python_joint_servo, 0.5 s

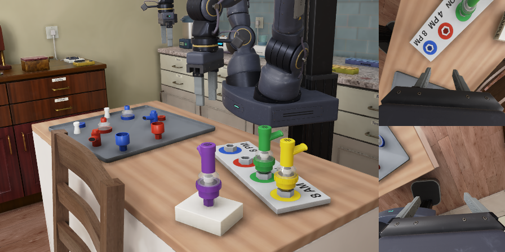R joints 11 -1 9 109 -21 73 4, 351 -294 236, 0 0 -100, 0 -100 0, 110. L joints 32 16 6 91 -22 65 116, 409 448 170, 0 0 -100, 72 70 0, 54. Torso joints 534. Base. Camera 707 1430 421, -24 -92 -30, -97 26 -3
right.servo_j([0.197, -0.021, 0.159, 1.901, -0.364, 1.267, 0.075])
right.gripper.move(0.110)
left.servo_j([0.560, 0.278, 0.113, 1.594, -0.384, 1.140, 2.027])
left.gripper.move(0.054)
torso.move(0.534)
base.move(0.000, 0.000, 0.000)

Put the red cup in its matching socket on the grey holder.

right.servo_j([0.197, -0.022, 0.158, 1.902, -0.364, 1.267, 0.074])
left.servo_j([0.395, 0.393, 0.232, 1.658, -0.490, 1.082, 2.088])
